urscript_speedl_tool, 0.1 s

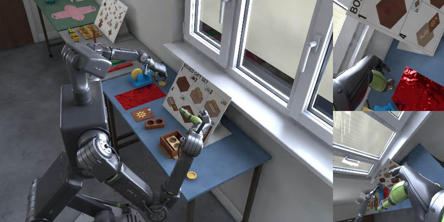R 106 857 1048, -37 -3 93, 83 44 35, 96, tips 15 -12 123, 21 106 124, 4 106 125, -13 107 122, -28 104 102. L -43 1166 1738, 2 97 25, -100 3 -5, 15, tips 15 -26 124, 15 -69 125, 6 -43 74, -10 -40 66, -21 -40 60. Base. Camera 1268, 0 63 78, 100 0 0

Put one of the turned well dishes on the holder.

speedl(in_tool([0.000, 0.000, 0.000, 0.00, 0.00, 0.00]), a=5) # right
rq_move(0) # right
set_thumb([0.000, 0.000, 0.000]) # right
set_index([0.000, 0.000, 0.000]) # right
set_middle([0.000, 0.000, 0.000]) # right
set_ring([0.000, 0.000, 0.000]) # right
set_little([0.000, 0.000, 0.000]) # right
speedl(in_tool([-0.192, -0.066, 0.137, -0.13, -0.08, -0.51]), a=5) # left
rq_move(216) # left
set_thumb([0.000, 0.000, 0.000]) # left
set_index([0.000, 0.000, 0.000]) # left
set_middle([0.000, 0.000, 0.000]) # left
set_ring([0.000, 0.000, 0.000]) # left
set_little([0.000, 0.000, 0.000]) # left
set_base([0.000, 0.000, 0.00])
